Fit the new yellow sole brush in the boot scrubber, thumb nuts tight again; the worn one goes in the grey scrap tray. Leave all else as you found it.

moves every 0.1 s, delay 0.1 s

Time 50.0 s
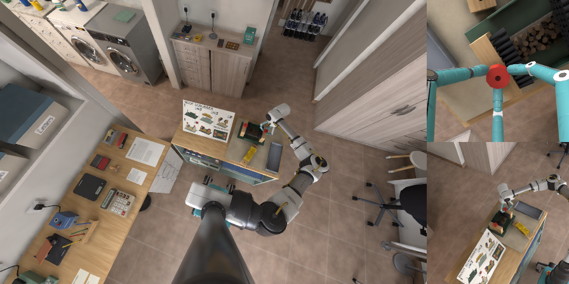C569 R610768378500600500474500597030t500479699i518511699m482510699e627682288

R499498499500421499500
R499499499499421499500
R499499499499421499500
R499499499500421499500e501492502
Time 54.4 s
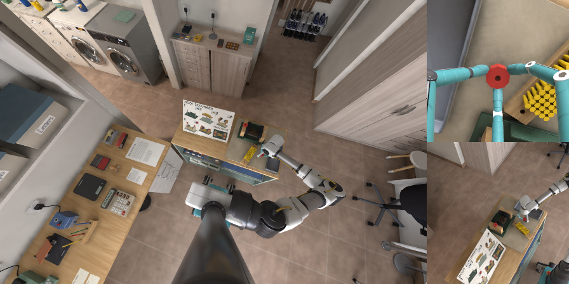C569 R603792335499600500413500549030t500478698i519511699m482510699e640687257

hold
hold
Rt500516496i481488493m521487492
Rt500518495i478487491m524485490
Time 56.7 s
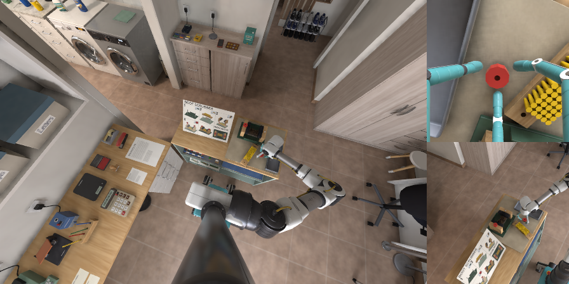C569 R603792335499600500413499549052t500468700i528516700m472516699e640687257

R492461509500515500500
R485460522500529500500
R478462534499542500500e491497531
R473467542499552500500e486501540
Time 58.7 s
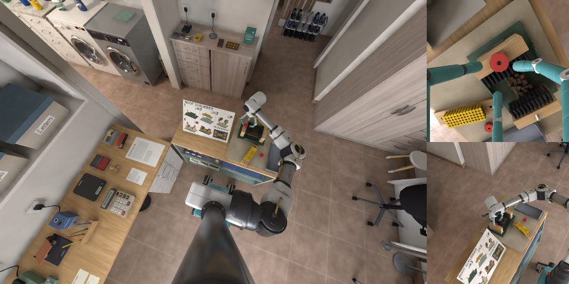C569 R571756391500600500600500510052t500468700i528516700m472516699e607687306

R498498501500502500500
hold
hold
hold
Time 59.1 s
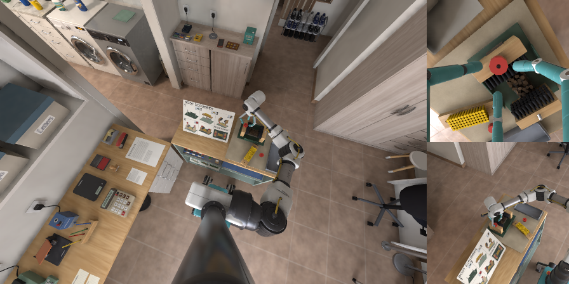C569 R570756392500600500600500507052t500468700i528516700m472516699e606687307

R499510500501515500500
R499521500501529500500
R499530500501540500500
R499530500500542500500e491519497
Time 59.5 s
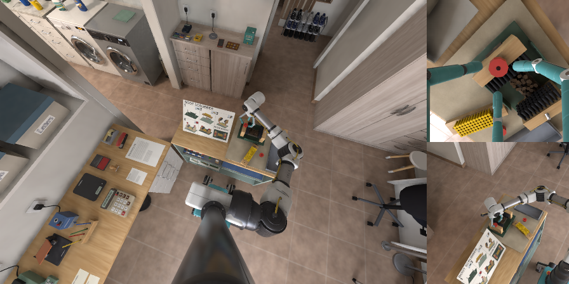C569 R570759392500600500600500490052t500468700i528516700m472516699e605689307

R499526500500536500500e492515497
R499520499500528500500
R499513499
hold
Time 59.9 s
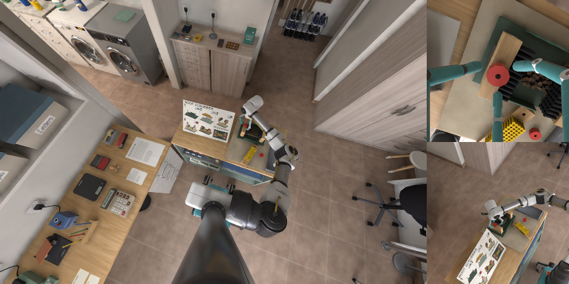C569 R570768392500600500589500455052t500468700i528516700m472516699e603694306

hold
hold
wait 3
Rt500506500i495497500m504498500
Rt500511500i490494500m509495500
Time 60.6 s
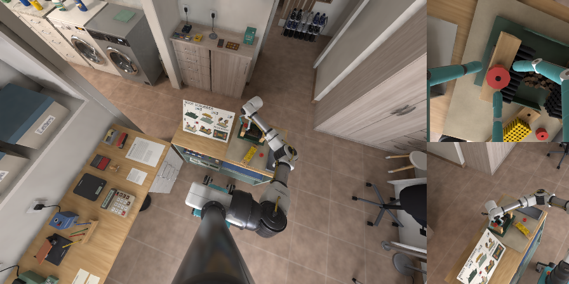C569 R570769392500600500587500451052t500468700i528516700m472516699e602695306

Rt500502500i499499500m501500500
Rt500506498i491495497m509495498
Rt500515496i482489494m518490495
Rt500523493i472484489m528484490
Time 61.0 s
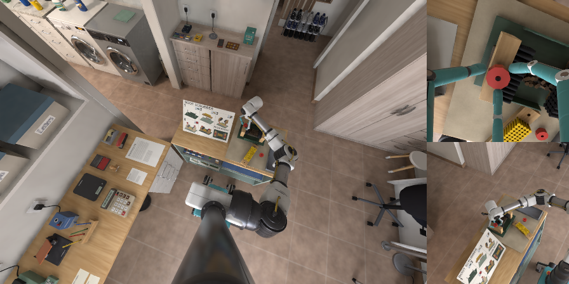C569 R570769392500600500587500451037t500475699i521512699m478513699e602695306

Rt500517495i477487492m522488492
Rt500513496i482489493m518490494
R499499499500488500500i481489493
R499499499500466500500t500514496i481488493m519490493
R499499499500444499500i480488493
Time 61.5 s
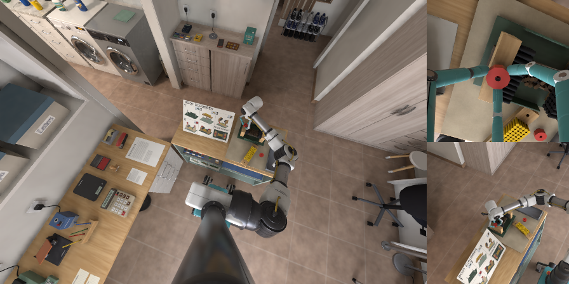C569 R570769392500600500589500455030t500479698i518511698m481510698e602695306

R498499499500430499500t500515496m520490493e506486503
R499499499500424499500i479487492m521489492
R499499499500422500500
R499499499500421500500t500516495i478486492m522489492
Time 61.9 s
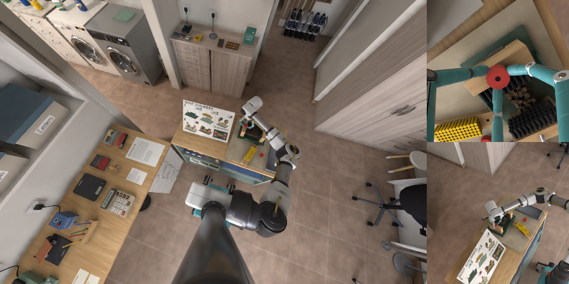C569 R571769392501600500597499523030t500479698i518511698m481510698e604692306

R499499499500420500500m523489492e504486504
R499499499500420500500t500517495i477486491
R499499499500420500500m524488491
R499499500500420500500t500518494i476485490
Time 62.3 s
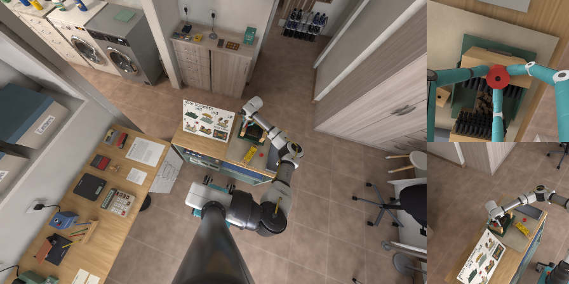C569 R570769392500600500548500588029t500479698i518511699m481510698e605688307

R499499500500420499500m525488491e501489504
R499499500500420499500i475485490m525487490
R499499500500420499500t500519494m526487490
R499499500499420499500i474485489e500487504
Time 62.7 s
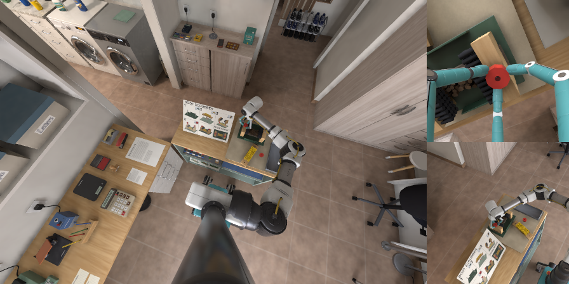C569 R570769392500600501468499595029t500479698i518510699m482510698e606685308

R499499500499420499500
R499499500500420499500
R499499500500420500500
R499499500500420500500
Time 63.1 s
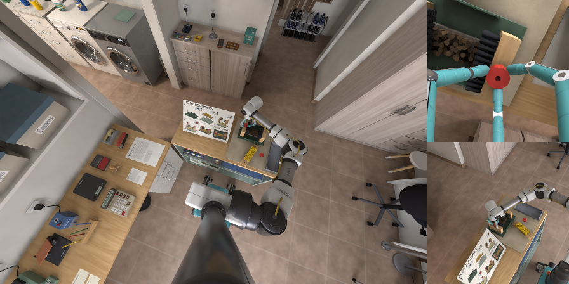C569 R571769392500600500408500540029t500479698i518510699m482511698e607681309

R498499500500420499500e499491504
R498499500500420499500
R498499499500420499500
R498499499500420499500
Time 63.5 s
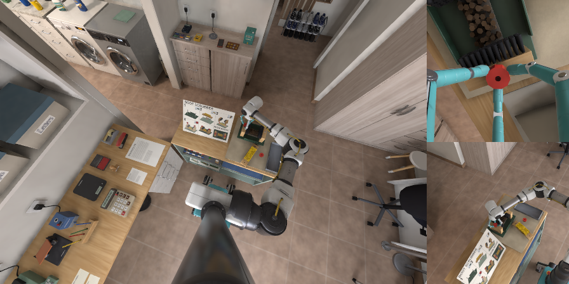C569 R571769392500600500409500458029t500479698i518511699m482511698e607679309

R498499499500420500500e500493502
R499499499500420500500
R499499499500420500500
R498499499500432499500
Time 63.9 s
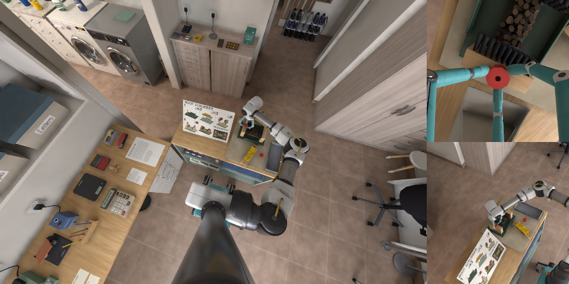C569 R570769392500600500470500405029t500479698i518511699m482511698e607677310

R498499499500455499500
hold
R499499499500490500500
hold
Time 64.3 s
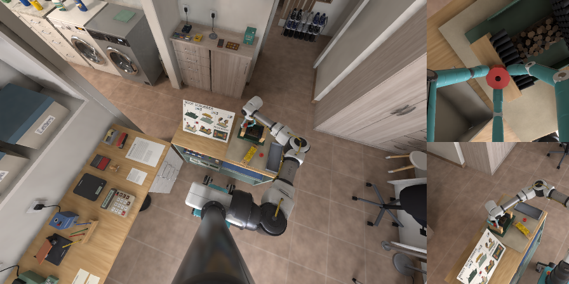C569 R570769392500600500517500402029t500479698i518511699m482511698e607676310

hold
R499499499500500500500
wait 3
R499500499
hold
hold
Rt500510498i486492496m514493496
R499500499500501500500t500500501i500500501m500500501
Rt500499500i501500500m499500500
R499500499500506500500t500499500i501501500m499501500
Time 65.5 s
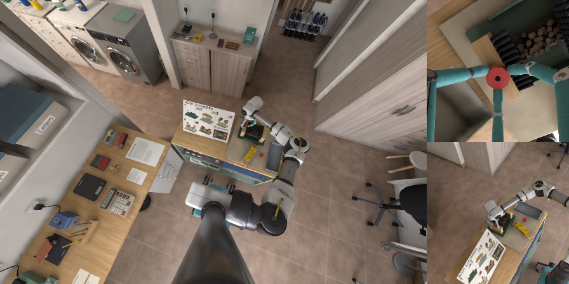C569 R571769392500600500519500402031t500478699i519511699m481511699e607676310

R499500500500525500500t500498499i501501499m499501499e499500501
R499499500501547500500i502501500m498501500
R498498500501565500500t500498500m498501500
R498498499501574500500t500499500i501501500
